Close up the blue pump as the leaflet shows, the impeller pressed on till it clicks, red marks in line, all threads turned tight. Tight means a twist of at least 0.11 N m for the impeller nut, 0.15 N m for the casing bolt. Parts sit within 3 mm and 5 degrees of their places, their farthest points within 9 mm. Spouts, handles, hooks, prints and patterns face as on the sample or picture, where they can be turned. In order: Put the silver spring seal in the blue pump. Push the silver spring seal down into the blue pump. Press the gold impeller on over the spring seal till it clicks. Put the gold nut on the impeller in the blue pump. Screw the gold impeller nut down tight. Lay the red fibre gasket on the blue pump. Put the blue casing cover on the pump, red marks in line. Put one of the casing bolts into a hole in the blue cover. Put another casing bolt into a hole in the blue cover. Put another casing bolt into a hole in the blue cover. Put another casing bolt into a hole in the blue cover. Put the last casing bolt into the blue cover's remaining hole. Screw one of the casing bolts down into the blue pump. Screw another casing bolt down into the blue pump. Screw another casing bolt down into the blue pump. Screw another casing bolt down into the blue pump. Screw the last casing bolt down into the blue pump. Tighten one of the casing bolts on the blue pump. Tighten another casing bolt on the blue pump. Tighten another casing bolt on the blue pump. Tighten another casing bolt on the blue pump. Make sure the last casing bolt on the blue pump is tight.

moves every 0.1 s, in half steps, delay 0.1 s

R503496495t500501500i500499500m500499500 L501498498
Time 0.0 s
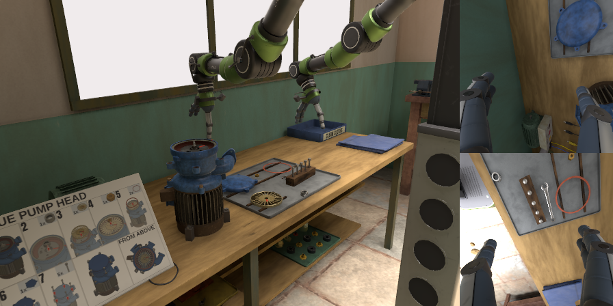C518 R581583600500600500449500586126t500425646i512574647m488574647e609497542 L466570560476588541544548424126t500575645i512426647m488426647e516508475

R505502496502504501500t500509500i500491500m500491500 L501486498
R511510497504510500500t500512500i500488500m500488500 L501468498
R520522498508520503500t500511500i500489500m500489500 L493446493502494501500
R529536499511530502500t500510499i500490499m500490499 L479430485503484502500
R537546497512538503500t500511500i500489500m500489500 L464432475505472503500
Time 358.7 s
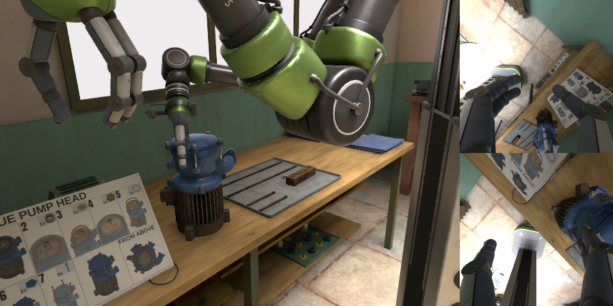C518 R465567457500600500488500599126t500425646i512574647m488575647e549522487 L460513333500600500403500526050t500534645i512467647m488467646e529519360

R604496518
R565498524
R516500524
R487500518
hold
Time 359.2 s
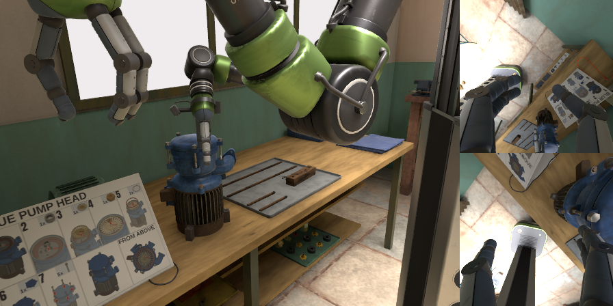C518 R476566460500600500488500599126t500425646i512574647m488574647e559526489 L461513333500600500403500525050t500534645i512467647m488467646e529519360

hold
hold
Ri500502499
hold
Ri500503499
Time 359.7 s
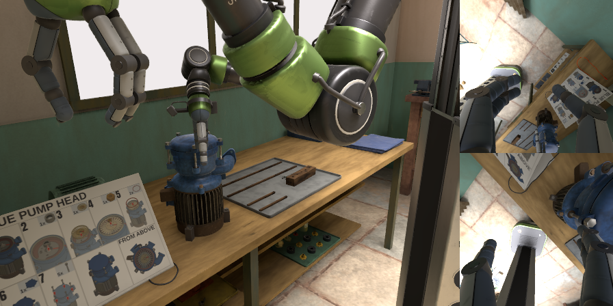C518 R476566461500600500488500599126t500425646i512572647m488574647e558526489 L461513333500600500403500526050t500534645i512467647m488467646e529519360

hold
R501500503
Ri500504499
Ri500504498
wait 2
R456498499i500505498
R418498491
R402498484i500507497
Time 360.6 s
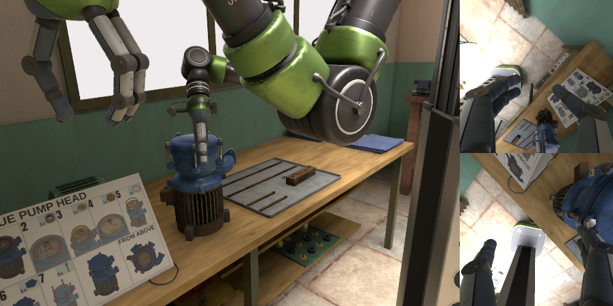C518 R473566460500600501489499599126t500425646i512570648m488574647e553524488 L461513333500600500403500526050t500534645i512467647m488467646e529519360

R430502480i500508497
R492500483i500501500m500504498
R556498490i500497501
R599496503
R608496516
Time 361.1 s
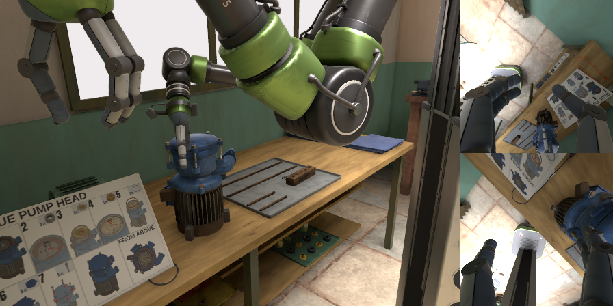C518 R467567457500600500488500599126t500425646i512576646m488574646e553524488 L459513333500600500403500526050t500534645i512467647m488467646e529519360

R567498525
R508500524
R442500513
R404500499
R401498485
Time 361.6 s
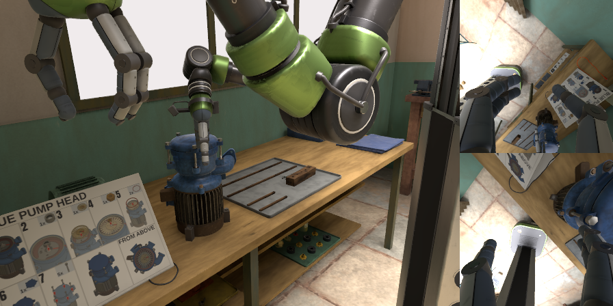C518 R473566460500600500488500599126t500425646i512570648m488574646e553524488 L461513333500600500403500525050t500534645i512467647m488467646e529519360

R436500479i500504499
R494502482
R556498490m500501500
R597496507
R606496519
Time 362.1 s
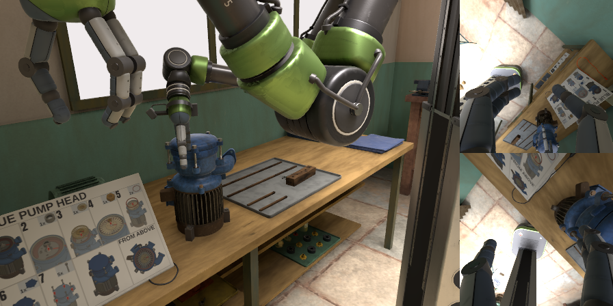C518 R467567457500600500488500599126t500425646i512575647m488574646e553524487 L460513333500600500403500526050t500534645i512467647m488467646e529519360

R565498524
R510500522
R443500512
R404500499
R401498485
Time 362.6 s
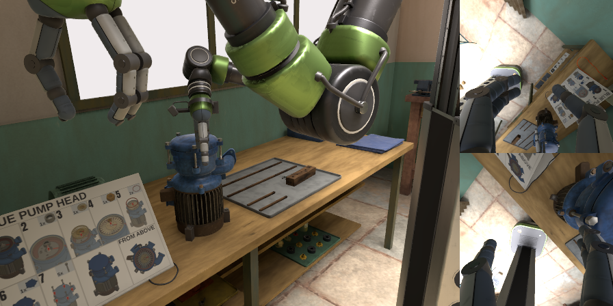C518 R473566460500600500488500599126t500425646i512570648m488574647e553524488 L461513333500600500403500525050t500534645i512467647m488467646e529519360

R434498480
R496500483
R556498490
R598496505
R605496516
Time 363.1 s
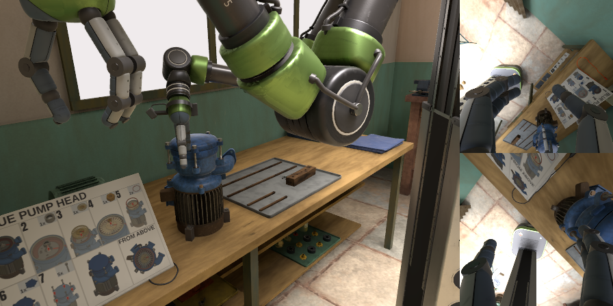C518 R467566457500600500488500599126t500425646i512574647m488574647e553524487 L460513333500600500403500526050t500534645i512467647m488467646e529519360

R565498524
R508500524
R443500512
R404500499
R402498486
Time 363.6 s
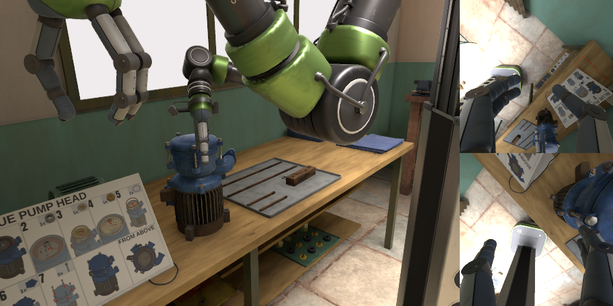C518 R473566460500600500488500599126t500425646i512570648m488574647e553524488 L461513333500600500403500525050t500534645i512467647m488467646e529519360

R434500480
R497498482
R557498491
R598496505
R604498518
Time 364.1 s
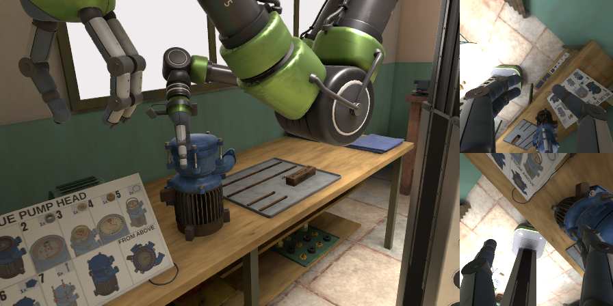C518 R467566457500600500488500599126t500425646i512574647m488574647e553524487 L460513333500600500403500526050t500534645i512467647m488467646e529519360

R565498524
R508500524
R443500512
R404500499
R399498484
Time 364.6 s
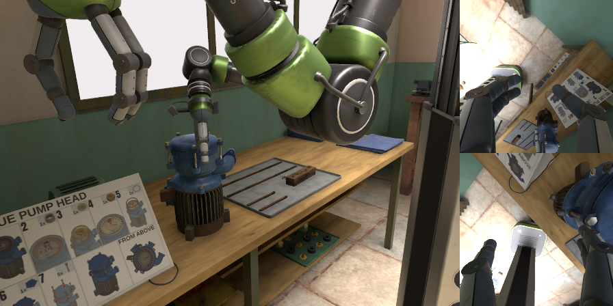C518 R473566460500600500489500599126t500425646i512570648m488574647e553524488 L461513333500600500403500526050t500534645i512467647m488467646e529519360

R433500479
R497498482
R554496489
R564496495
R545496500
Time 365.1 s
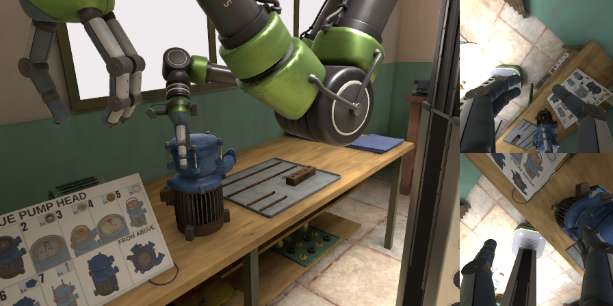C518 R466566457500600500488500599126t500425646i512574647m488574647e551523487 L460513333500600500403500526050t500534645i512467647m488467646e529519360

hold
hold
hold
hold
hold
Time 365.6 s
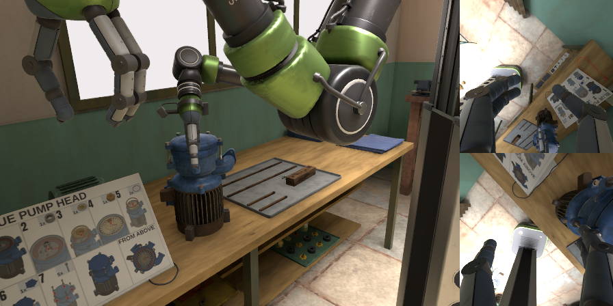C518 R470566457500600500488500599126t500425646i512574647m488574647e553524487 L460513333500600500403500526050t500534645i512467647m488467646e529519360

hold
R509498501
hold
R504498500
hold
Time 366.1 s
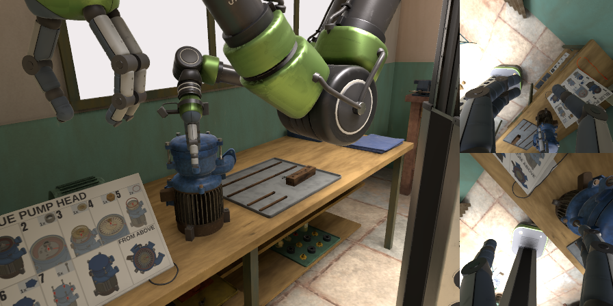C518 R470566456500600500488500599126t500425646i512574647m488574647e553524487 L461513333500600500403500526050t500534645i512467647m488467646e529519360

hold
R503498502
hold
R503490502
R503474502
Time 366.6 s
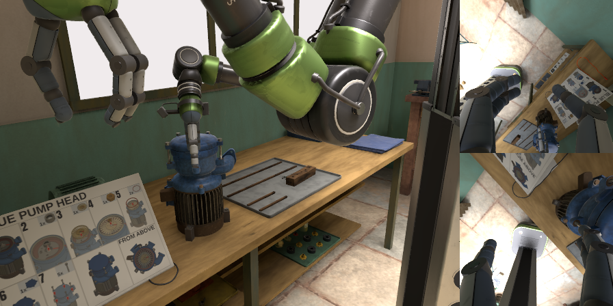C518 R470566456500600500488500599126t500425646i512574647m488574647e553524487 L460513333500600500403500526050t500534645i512467647m488467646e529519360

R498458515
R488448538497502501500
R477452568494502499500
R464468595491504499500
R457486615489504498500
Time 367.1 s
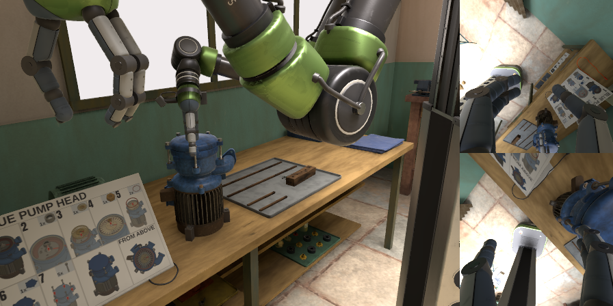C518 R468558463500600498488502599126t500425646i512574647m488574647e549522490 L460513333500600501403500526050t500534645i512467647m488467646e529519360

R453496624489506498500
R453498629488506500500
R453498629488506500500
R455498625490506501500
R456498619491504499500
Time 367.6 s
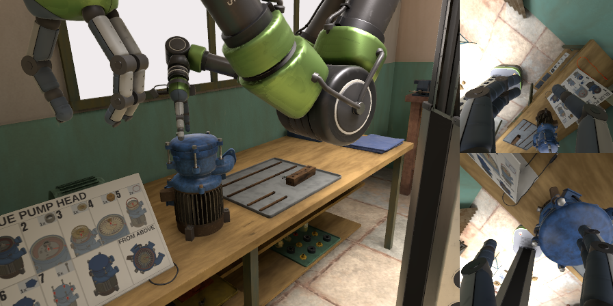C518 R457557488501599490492510599126t500425646i512574647m488574647e540516501 L460513333500600500403500526050t500534645i512467647m488467646e529519360

R464506600493504500500
R474520576
R485532547
R495534523
R476524501
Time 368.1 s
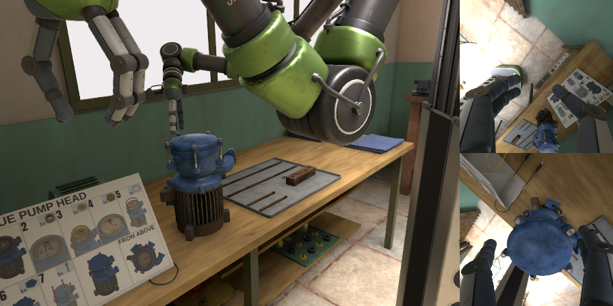C518 R451561505501599486494514599126t500425646i512574647m488574647e534511509 L460513333500600500403500526050t500534645i512467647m488467646e530519360

R435514483
R440504475
R500500474
R574500483500500500500
R621500502
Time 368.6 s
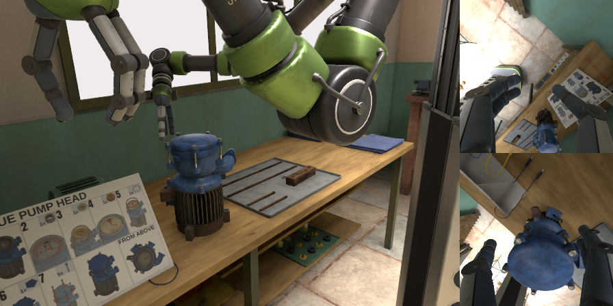C518 R444564501501599486494514599126t500425646i512574647m488574647e530508507 L460513333500600500403500526050t500534645i512467647m488467646e529519360

R610498519
R534498526m500495502
R448498519m500498501
R384498501
R393500483i500499500
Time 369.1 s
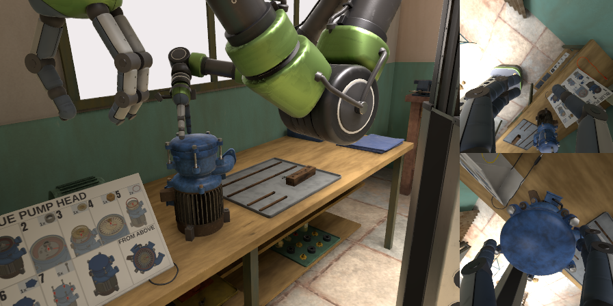C518 R453563504500599486494514599126t500425646i512575646m488574647e532509509 L462512333499600500403499525050t500534645i512467647m488467646e530519360

R471500475
R556498478
R619496499
R623494518
R554496527
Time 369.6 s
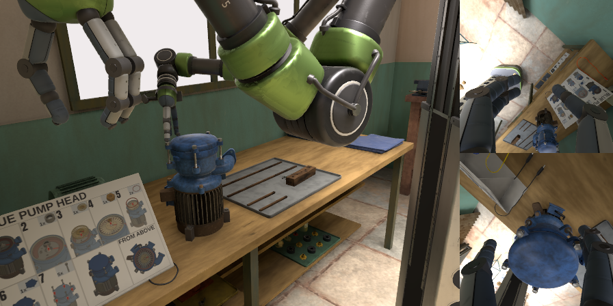C518 R452564501500599486494514599126t500425646i512576646m488577646e539515507 L460513333500600500403500526050t500534645i512467647m488467646e530519360

R463500522i500496502
R389500504
R382502485
R452500475
R540498478
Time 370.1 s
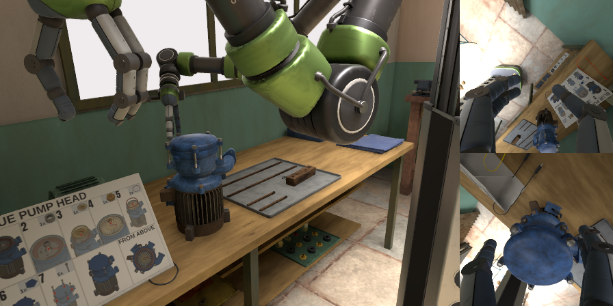C518 R443564503501599486494514599126t500425646i512574647m488574647e526503509 L460513333500600500403500525050t500534645i512467647m488467646e529519360

R610496493
R633494514
R572496524
R481500523
R399500510m500499500
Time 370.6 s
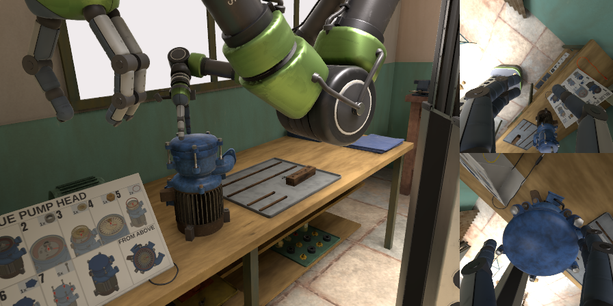C518 R459563503500599486494514599126t500425646i512575646m488574647e539515507 L462512333499600500403499526050t500534645i512467647m488467646e530519360

R374502490
R437500477
R525498475
R601496490
R635494511
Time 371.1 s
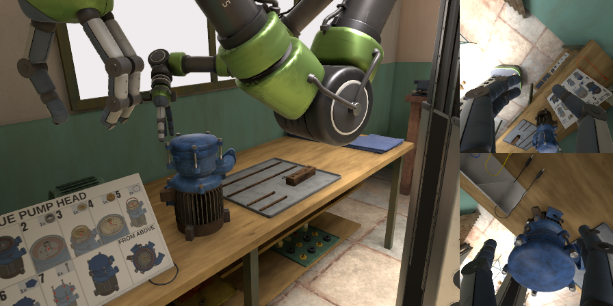C518 R445564501501599486494514599126t500425646i512574647m488574647e532510507 L459514333500600500403500526050t500534645i512467647m488467646e529519360

R588496525
R499500525
R412500513
R370502492
R419500478
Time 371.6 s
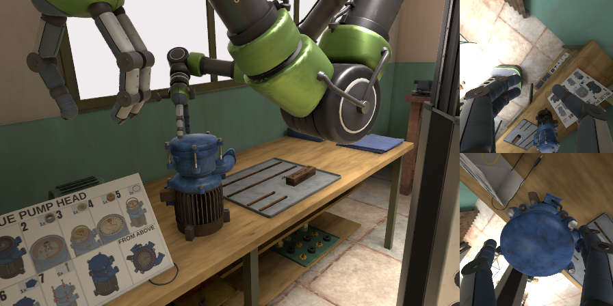C518 R451563504500599486494514599126t500425646i512574647m488574646e530507509 L461512333499600500403499525050t500534645i512467647m488467646e529519360

R507498474
R589496485
R635494506
R603496524
R516498527
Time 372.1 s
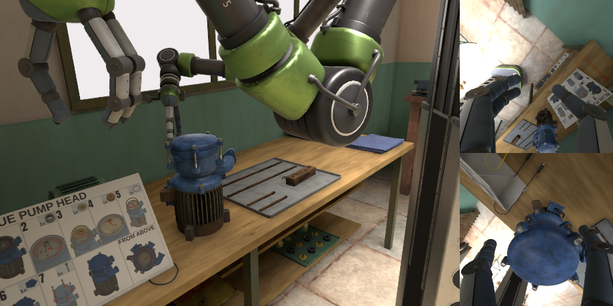C518 R455563502500599486494514599126t500425646i512578645m488576646e541516506 L460513333500600500403500526050t500534645i512467647m488467646e530519360

R427500516
R373502496
R404502480
R489500476
R574496483
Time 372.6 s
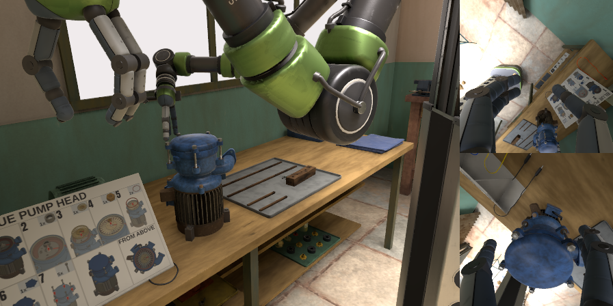C518 R442564502502599486494514599126t500425646i512574647m488574646e526504508 L459513333500600500403500526050t500534645i512467647m488467646e529519360

R628494502
R612494520
R534498526
R443500519
R380500500
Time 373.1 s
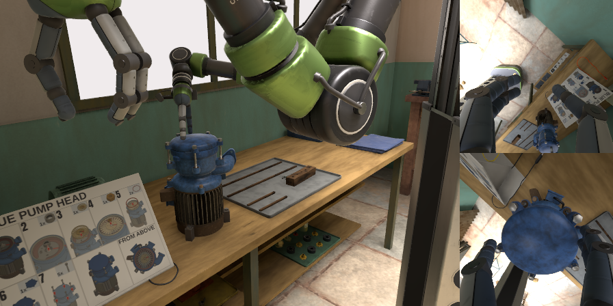C518 R458563504500599486494514599126t500425646i512575646m488574646e537514508 L462512333499600500403499525050t500534645i512467647m488467646e530519360

R393502483
R471500475
R558498479
R619494499
R625494519
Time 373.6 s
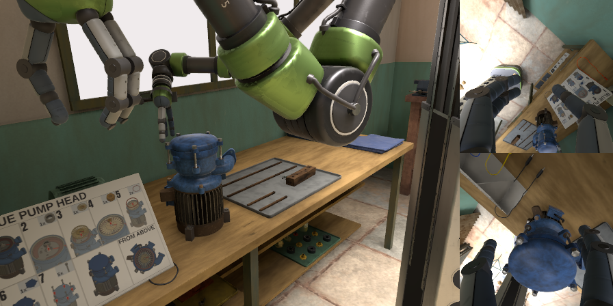C518 R447564501500599486494514599126t500425646i512574647m488578645e534511507 L459513333500600500403500526050t500534645i512467647m488467646e530519360

R552498526
R463500522
R388500506
R382502485
R452500475
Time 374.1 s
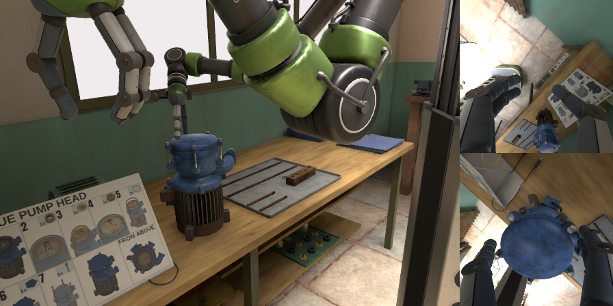C518 R448564504501599486494514599126t500425646i512574647m488574646e528505509 L461513333500600500403499525050t500534645i512467647m488467646e529519360

R541498476
R612496494
R633494514
R571496526
R486500527
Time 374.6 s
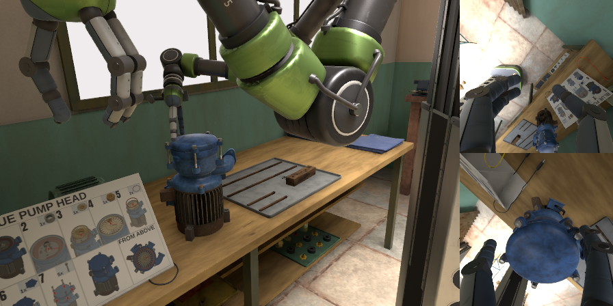C518 R457564502500599486494514599126t500425646i512577646m488575646e541517507 L461513333500600500403500526050t500534645i512467647m488467646e530519360

R441500520
R450502511
hold
hold
hold
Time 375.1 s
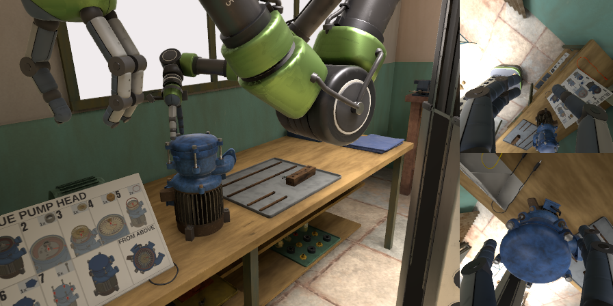C518 R450564505501599486494514599126t500425646i512574647m488574646e534510509 L459513333500600500403500526050t500534645i512467647m488467646e529519360

R509496501
R484498495
R437500484
R433500475
R488500474
